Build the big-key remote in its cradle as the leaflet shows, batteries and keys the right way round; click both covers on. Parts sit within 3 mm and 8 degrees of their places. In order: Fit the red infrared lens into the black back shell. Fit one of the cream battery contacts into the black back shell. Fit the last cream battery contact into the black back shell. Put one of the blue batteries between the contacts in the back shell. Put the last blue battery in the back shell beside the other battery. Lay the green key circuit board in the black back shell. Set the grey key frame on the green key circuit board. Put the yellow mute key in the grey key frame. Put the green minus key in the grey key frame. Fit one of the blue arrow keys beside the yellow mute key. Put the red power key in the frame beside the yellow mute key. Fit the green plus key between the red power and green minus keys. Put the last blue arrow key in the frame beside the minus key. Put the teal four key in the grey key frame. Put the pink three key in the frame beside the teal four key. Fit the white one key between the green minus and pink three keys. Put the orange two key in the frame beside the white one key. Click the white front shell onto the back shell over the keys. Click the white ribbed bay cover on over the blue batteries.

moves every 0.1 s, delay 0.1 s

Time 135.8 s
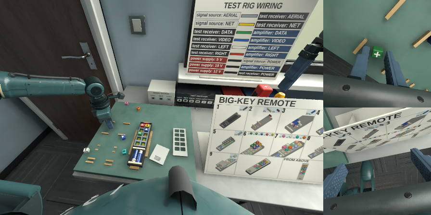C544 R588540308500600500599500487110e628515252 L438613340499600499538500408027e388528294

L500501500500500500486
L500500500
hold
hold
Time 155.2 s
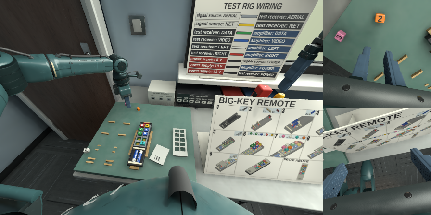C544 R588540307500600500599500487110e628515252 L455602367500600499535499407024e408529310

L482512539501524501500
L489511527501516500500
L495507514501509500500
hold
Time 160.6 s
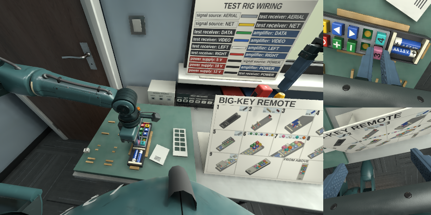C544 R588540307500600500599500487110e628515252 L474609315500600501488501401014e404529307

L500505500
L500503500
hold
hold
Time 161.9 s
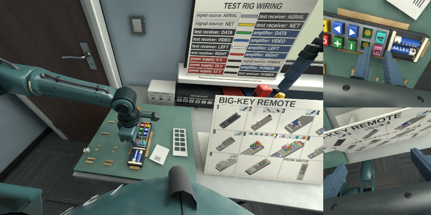C544 R588540307500600500599500487110e628515252 L473607315499600501484501401026e402528306

L450488494499535500500e455497460
L444492493499540500500
L442497493500542501500
L442503493500541501500
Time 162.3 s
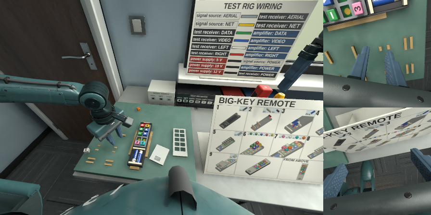C544 R588540308500600500599500487110e628516252 L453601312500600500440500420027e384527289

L441508493499541501500
L449512494499536501500
L462514496500528501500
L477512497500517501500
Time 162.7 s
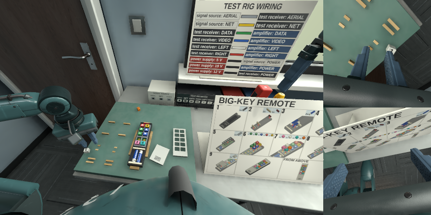C544 R588540308500600500599500487110e628516252 L429604309500600500406500467027e370536265

L491506499500507501500
hold
hold
L500500500
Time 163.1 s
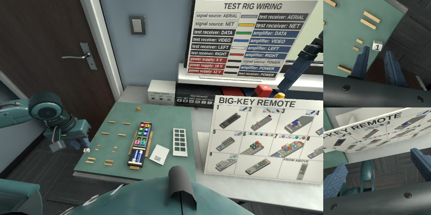C544 R588540307500600500599500487110e628516252 L423607308499600500402499483027e369538259

hold
hold
L500507499
L499513499499499500500
L499514499
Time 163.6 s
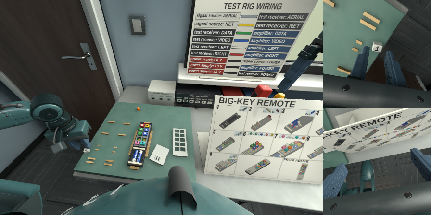C544 R588540308500600500599500487110e628516252 L423609308499600500402499482027e369538259

L500512500
L501508500
L500505500
hold
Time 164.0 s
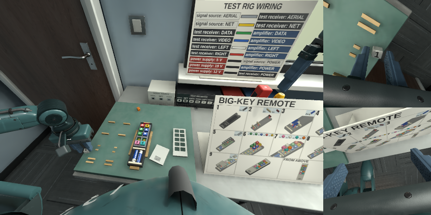C544 R588540307500600500599500487110e628516252 L423614308499600499402499482027e369538261

L500501500500500500486
L500500500
hold
hold
hold
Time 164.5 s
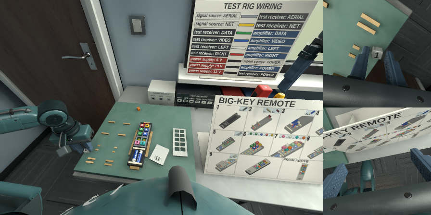C544 R588540307500600500599500487110e628516252 L423614308499600499402499482027e369538261

hold
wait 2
L500499500500500500494
L500492500
L500485500
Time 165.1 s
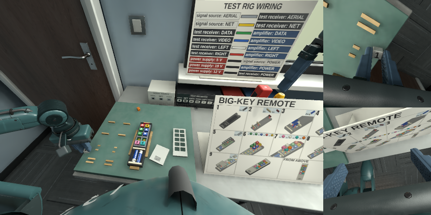C544 R588540307500600500599500487110e628516252 L423614308499600499402499482017e369538261

L500480500
L501479500500498500500
L508482502500488500500
L516486503500477500500
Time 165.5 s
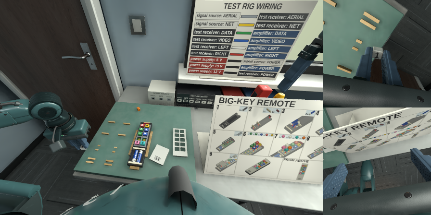C544 R588540307500600500599500487110e628516252 L423606308499600499402499481017e369538259

L523489505500466500500
L527491506500458500500
L529494507500454500500
L530495507500453500500e516488533
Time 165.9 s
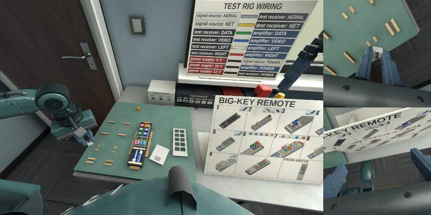C544 R588540307500600500599500487110e628516252 L432601310499600499422499437017e371535268

L530496506500454500500e516487531
L530497506501454500500e518490530
L530499507501453500500e520492530
L530500507500453500500e520492528
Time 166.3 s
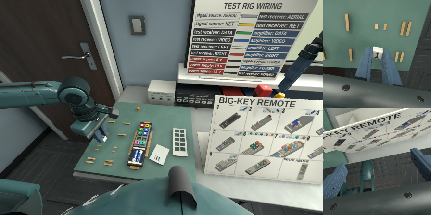C544 R588540308500600500599500487110e628515252 L445599313499600499481499402017e379530283

L530501506500453499500
L529502506500454500500
L529504507500454500500
L530506507501453500500e527497524
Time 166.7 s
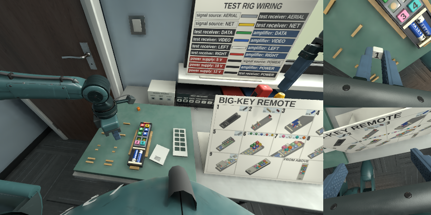C544 R588540308500600500599500487110e628515252 L458599316499600499550500413017e389527295

L529508506501454500500e528497522
L528508506500455500500
L523509505500464499500
L516509504501475499500
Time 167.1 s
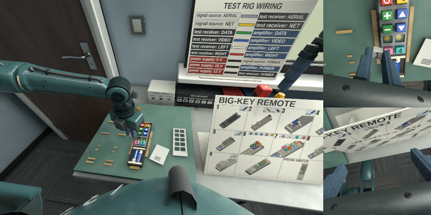C544 R588540308500600500599500487110e628515252 L471602319499600499594501465017e401527305

L507507502501487500500
L502505500
hold
hold
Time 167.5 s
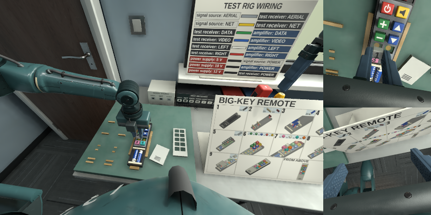C544 R588540307500600500599500487110e628515252 L475605320499600500599501488017e405529308

hold
L500501500
L500503501
L499505501500500501500
L499506500
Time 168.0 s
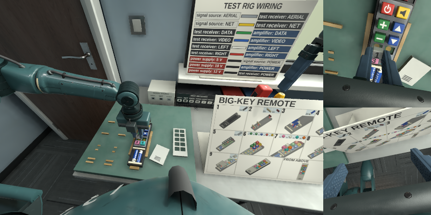C544 R588540307500600500599500487110e628515252 L475607320498600500599501488017e405529308

L500505500
L500505500
L500506500
L500506500
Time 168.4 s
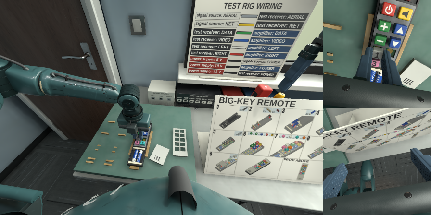C544 R588540307500600500599500487110e628515252 L475609320498600500599502488017e406530308

L500504500
hold
hold
L500500500500500500510
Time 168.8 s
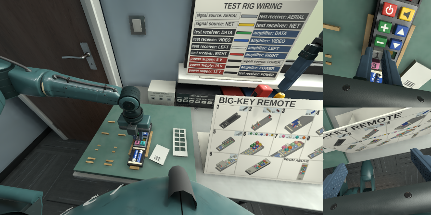C544 R588540308500600500599500487110e628515252 L475610320498600500599502488017e406531309

L500500500500500500507
hold
hold
L500499500
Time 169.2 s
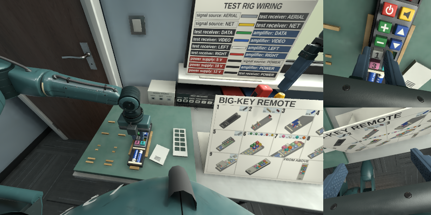C544 R588540307500600500599500487110e628515252 L475610320498600500599502488024e406531309

L500494500
L500489503500501500503
L498485515500508500500e498489498
L495484529500516500500
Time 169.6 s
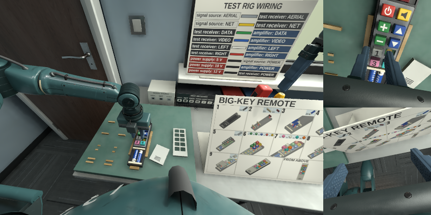C544 R588540308500600500599500487110e628515252 L475607321498600500599502486027e406530308

L493486543500523500500
L492490552499528500500
L492495556500531500500
L491500557500531500500e516506509
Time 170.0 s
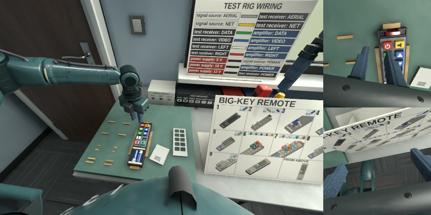C544 R588540307500600500599500487110e628515252 L472602341498600499587501451027e407528309

L491506557500531500500e521508511
L491511555501531500500e524512512
L493513544501525500500e521512509
L495513530501517500500
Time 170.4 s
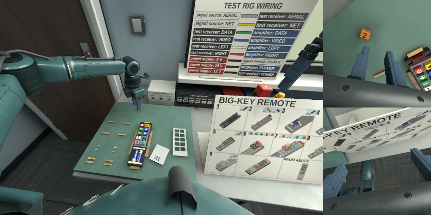C544 R588540307500600500599500487110e628515252 L468604365499600499557500418027e415532313

L498509515501509500500
L500505505
hold
hold
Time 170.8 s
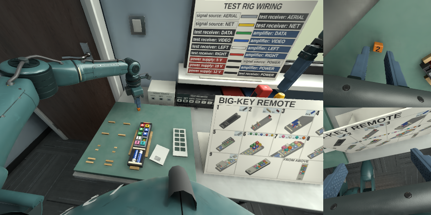C544 R588540307500600500599500487110e628516252 L467608371499600500547500412027e420536315

hold
L500505499500498500500
L500511498500496500500
L500512498
L500510499
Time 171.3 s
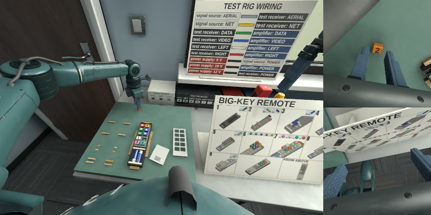C544 R588540307500600500599500487110e628516252 L467610370499600500550500413027e420537315

L500507500
L500504501
L500502500
L500501500500500500486
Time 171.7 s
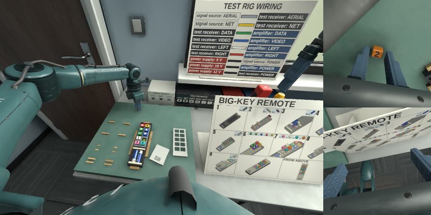C544 R588540307500600500599500487110e628516252 L467613370499600500550500414027e421539315

hold
hold
hold
L500499499
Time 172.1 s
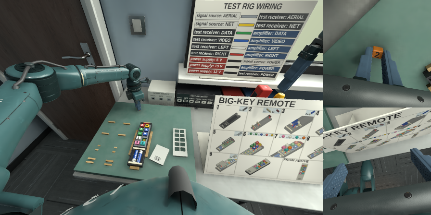C544 R588540307500600500599500487110e628516252 L467614370499600500550501414017e421539315

L500492499500500500494
L500484500
L500479500
L501477498500499500500
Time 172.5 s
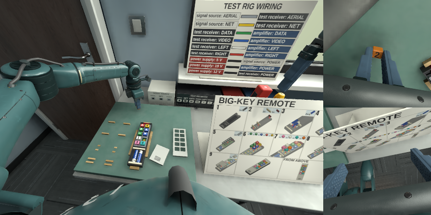C544 R588540307500600500599500487110e628516252 L467609370499600500550501414017e420537315

L504480485499493500500
L508482471499485500500e487483494
L512485457500477500500
L515489447500472500500
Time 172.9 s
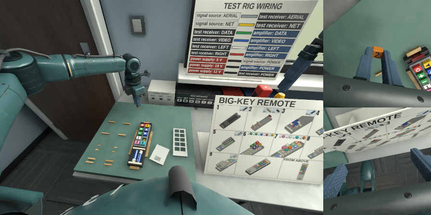C544 R588540307500600500599500487110e628515252 L470599359499600500567501426017e414529312

L515495443499470500500
L515500442499470500500e491490494
L516506442499470500500
L516511444499471500500
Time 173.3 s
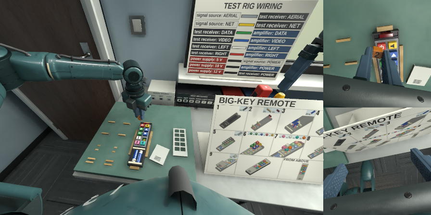C544 R588540308500600500599500487110e628515252 L476598337499600500591501458017e410526310

L512514455499477500500
L508514470500484500500
L505509484
L502503495500498499500
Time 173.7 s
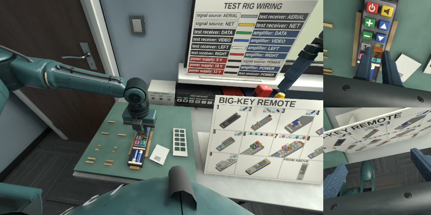C544 R588540308500600500599500487110e628515252 L481604320498600500599502487017e410527310

L500501500
hold
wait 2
L500501500
L500503501
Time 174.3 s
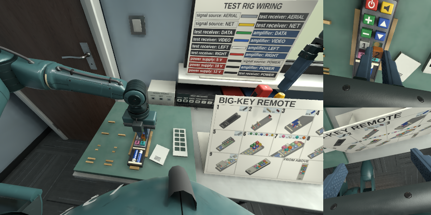C544 R588540308500600500599500487110e628515252 L481604319499600500599501488017e410527310

L500505501500499500500
L500505501
L500505500
L500504500
